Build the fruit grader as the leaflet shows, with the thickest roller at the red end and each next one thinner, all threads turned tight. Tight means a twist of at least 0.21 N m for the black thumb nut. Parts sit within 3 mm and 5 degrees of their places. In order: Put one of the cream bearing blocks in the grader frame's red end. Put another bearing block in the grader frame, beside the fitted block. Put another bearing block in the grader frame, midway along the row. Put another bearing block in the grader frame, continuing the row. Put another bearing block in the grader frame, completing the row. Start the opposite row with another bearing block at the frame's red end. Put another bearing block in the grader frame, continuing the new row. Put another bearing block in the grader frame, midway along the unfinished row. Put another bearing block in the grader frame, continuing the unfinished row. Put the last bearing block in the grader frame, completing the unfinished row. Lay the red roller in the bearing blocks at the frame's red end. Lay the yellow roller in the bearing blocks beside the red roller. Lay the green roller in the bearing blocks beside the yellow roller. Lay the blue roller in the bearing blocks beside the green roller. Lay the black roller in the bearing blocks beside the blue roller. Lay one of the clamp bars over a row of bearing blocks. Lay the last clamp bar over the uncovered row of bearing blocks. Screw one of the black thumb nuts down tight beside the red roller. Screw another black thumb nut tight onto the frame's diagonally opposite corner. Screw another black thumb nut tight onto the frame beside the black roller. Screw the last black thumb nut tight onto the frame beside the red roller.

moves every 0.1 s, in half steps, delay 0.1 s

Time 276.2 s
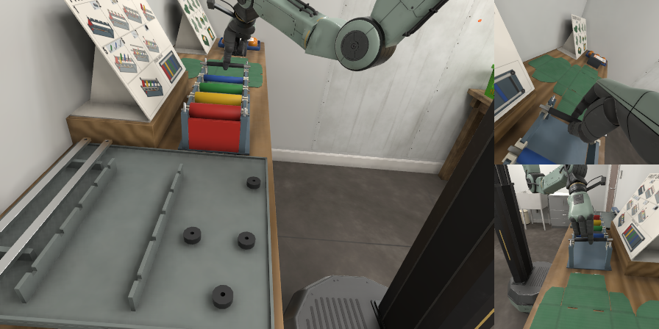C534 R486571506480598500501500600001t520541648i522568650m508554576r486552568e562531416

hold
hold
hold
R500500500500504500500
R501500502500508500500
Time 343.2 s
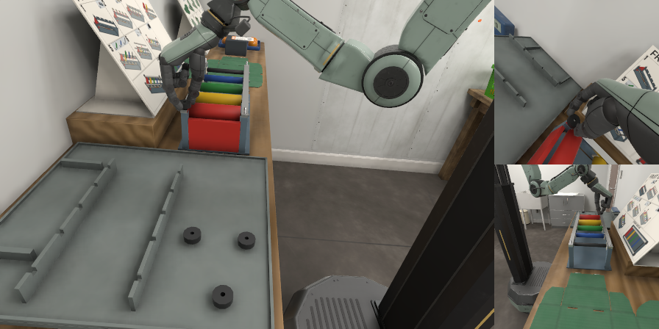C534 R467569416500600500402500481000t504542649i536568650m508554584r487550575e569540393

Rt512507498i493491496
Rt512509498i493491496
Rt513510497i493490496
Rt513511497i493490496
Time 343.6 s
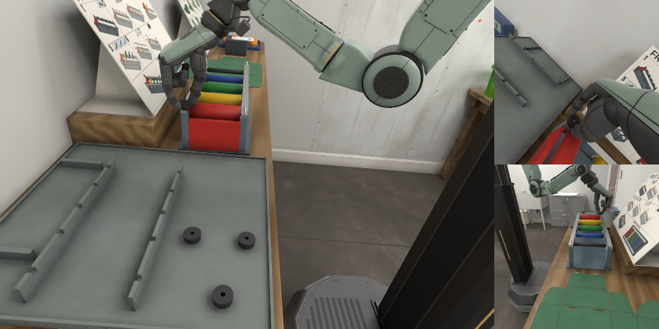C534 R467569416500600500402500481006t509537649i532572650m508554584r487550575e569540393

Rt512512496i494488496
Rt511514496i496487496
Ri498487496
Rt501498499i498503499
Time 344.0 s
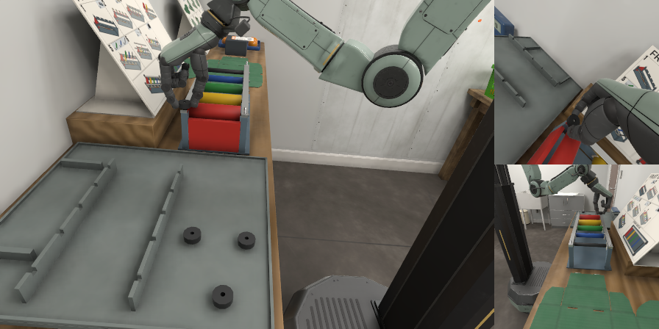C534 R467569416500600500402500481011t518534649i523575651m508554584r487550575e569540393

Rt499495499i499505499
Rt497496500i502504500
Rt492499500i508501500
Rt486504500i514496500
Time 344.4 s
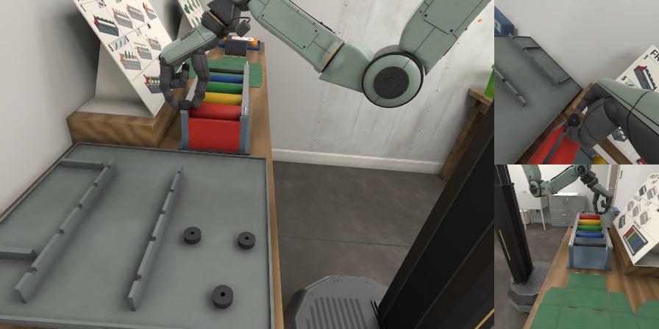C534 R467569416500600500402500481017t519530648i521579650m508554584r487550575e569540393

Rt484508500i515492500
Rt488509500i510492500
Rt497510499i501491499
Rt506513499i495488498
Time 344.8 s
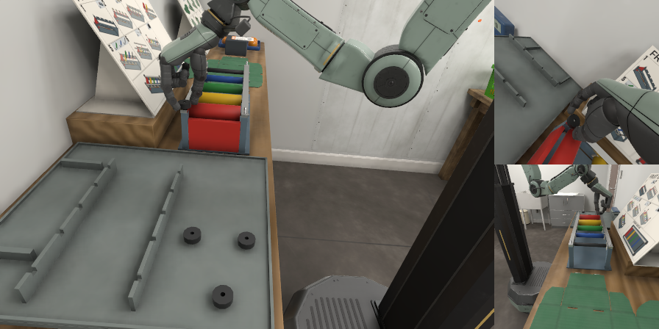C534 R467569416500600500402500481008t503536649i538573650m508554584r487550575e569540393

Rt510514498i492486496
Rt512508500i494490497
Ri494491496
Rt512507499i494491496
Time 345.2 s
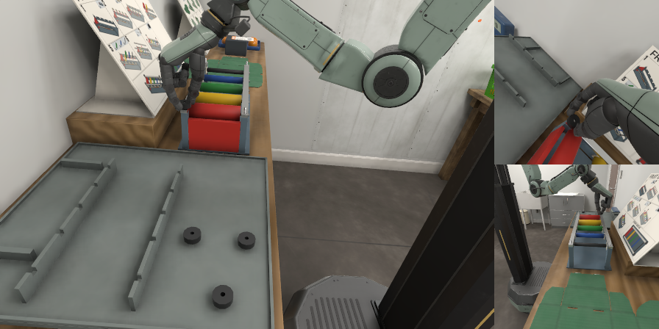C534 R467569416500600500402500481001t504542649i536569650m508554584r487550575e569540393

Rt513508498i493491496
Rt514509497i493490496
Rt514510496i492490495
Rt514512496i493489495
